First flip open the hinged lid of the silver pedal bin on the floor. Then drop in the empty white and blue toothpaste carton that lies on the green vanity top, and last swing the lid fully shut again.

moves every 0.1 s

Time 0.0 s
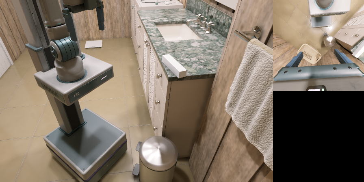C539 R463557400499600501562500578110e406502467

hold
R503507500500498500500
R507519501499494499500
R512534502499490498500
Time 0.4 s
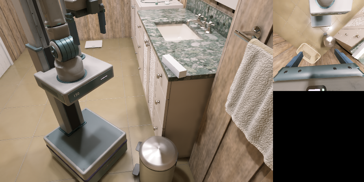C539 R465562400500600500558500582110e407502467

R516545502498487498500
R518552502498485497500
R519555503498483497500
R518556504497483497500
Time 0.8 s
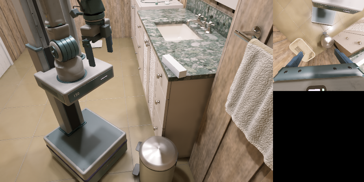C539 R471580401504600498542500591110e409502464

R519556505497483497500
R519556505497484496500
R518556505497483496500
R517556505496483496500
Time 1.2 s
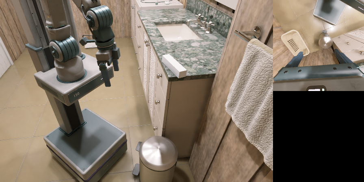C539 R479606403509599495516503599110e417502458

R516556506496483497500
R516556506495484497500
R516557507495484496500
R515557507495484496500
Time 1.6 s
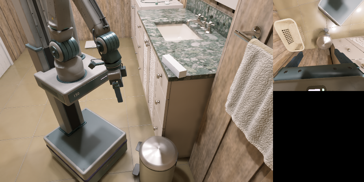C539 R486629406515598492493510599110e430504449

R514557507495484496500
R514556508495484496500
R514556508494484496500
R513556509494483496500
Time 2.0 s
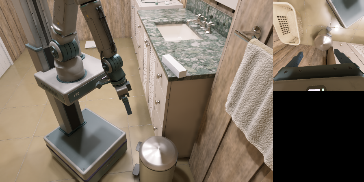C539 R491653409522597488471518594110e447512435

R513557510494483496500
R512557510494484496500
R512557511493484495500
R512556510493484495500
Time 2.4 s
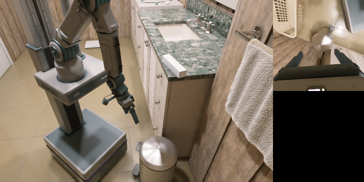C539 R496676413531594486452528583110e467530422

R511556511492485496500e548559486
R510556511492485496500e546563492
R509557512491485496500e543567498
R509557512491485496500e539569504
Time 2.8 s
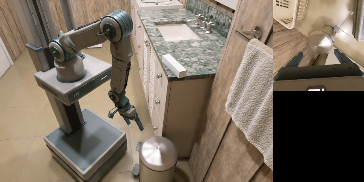C539 R500696417538591484439538569110e486555418

R508556513491485496500e535569511
R508555514491485495500e530570515
R507556514491485496500
R506553513490486496500
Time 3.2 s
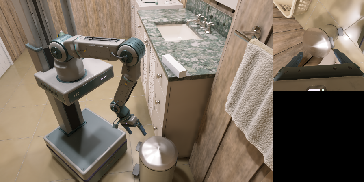C539 R504722423547586481427550547110e499584423

R506549513491487496500
R504540511492490497500
R503529508494493498500
R502517505496496498500
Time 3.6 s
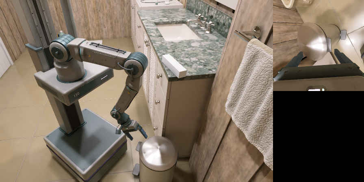C539 R505737427553582479424557531110e503605432

R501509502498498499500
hold
R500501500
Re499500496
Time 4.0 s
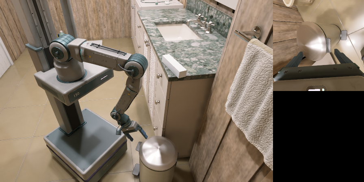C539 R506739427554581479424558529110e503608434

hold
hold
R500501500
R503512498500499500500
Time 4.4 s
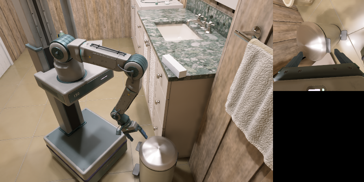C539 R506739427554581479424558529110e503608433

R508524496
R513532494500498500500
R515531493
R516523493
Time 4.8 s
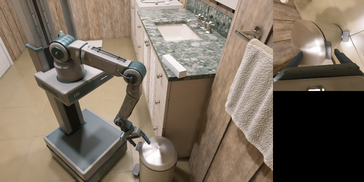C539 R511751425555581480424558528110e501617433

R515512495
R512499496
R508490497
R505482498
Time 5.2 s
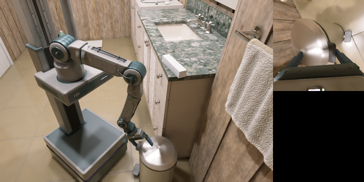C539 R514751423554582480423557528110e501617433

R506475498e503475495
R507468498
R509462497
R513454496
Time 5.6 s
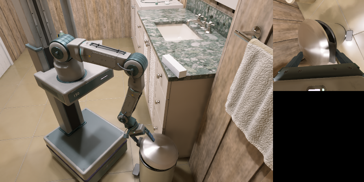C539 R517738423554582480423557528110e503606432

R518448494500500499494
R523445493
R526445491500500499491
R531447490e491445500
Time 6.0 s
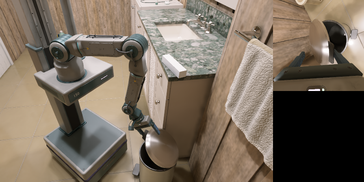C539 R526717419554582480423558528096e503584433

R535450488500500500492e488449499
R540455487
R543459485500500500492
R547465484
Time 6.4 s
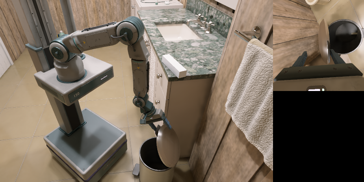C539 R540701414554582480423558528081e498565433

R550470483500500499492
R553478482
R553483482
R548489483
